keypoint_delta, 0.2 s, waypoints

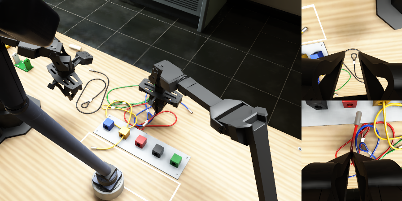R 55 812 661, 0 100 1, -86 -1 51, 4. L -262 776 689, 1 100 1, -71 0 70, 27. Camera 893, 3 75 66, 100 -3 0

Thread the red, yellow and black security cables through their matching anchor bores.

R500500500496500502504500498 L500500500500500500500500500
